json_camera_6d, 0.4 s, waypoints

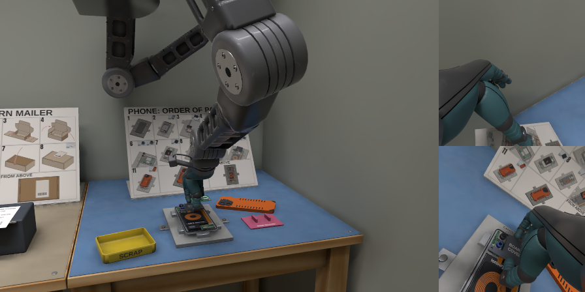R -73 166 912, -1 98 20, -30 -19 94, 25, tips 16 19 107, 17 75 107, 6 44 71, -10 41 62. L 99 -181 1092, -1 98 20, -95 5 -30, 96, tips 15 12 123, 21 -106 124, 4 -106 125, -13 -107 122. Base. Camera 368, 1 -98 -20
{"right": {"position": [-0.073, 0.166, 0.912], "rotation": [-0.955, 0.051, -0.293, -0.298, -0.191, 0.935], "gripper": 0.025, "thumb": [0.016, 0.019, 0.107], "index": [0.017, 0.075, 0.107], "middle": [0.006, 0.044, 0.071], "ring": [-0.010, 0.041, 0.062]}, "left": {"position": [0.099, -0.181, 1.092], "rotation": [0.299, 0.193, -0.934, -0.954, 0.051, -0.295], "gripper": 0.096, "thumb": [0.015, 0.012, 0.123], "index": [0.021, -0.106, 0.124], "middle": [0.004, -0.106, 0.125], "ring": [-0.013, -0.107, 0.122]}, "base": [0.000, 0.000, 0.000]}

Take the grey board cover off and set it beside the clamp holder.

{"right": {"position": [-0.074, 0.158, 0.911], "rotation": [-0.955, 0.051, -0.294, -0.298, -0.192, 0.935], "gripper": 0.010, "thumb": [0.017, 0.025, 0.105], "index": [0.018, 0.068, 0.106], "middle": [0.006, 0.044, 0.068], "ring": [-0.010, 0.041, 0.061]}, "left": {"position": [0.099, -0.180, 1.091], "rotation": [0.299, 0.193, -0.934, -0.954, 0.051, -0.295], "gripper": 0.096, "thumb": [0.015, 0.012, 0.123], "index": [0.021, -0.106, 0.124], "middle": [0.004, -0.106, 0.125], "ring": [-0.013, -0.107, 0.122]}, "base": [0.000, 0.000, 0.000]}
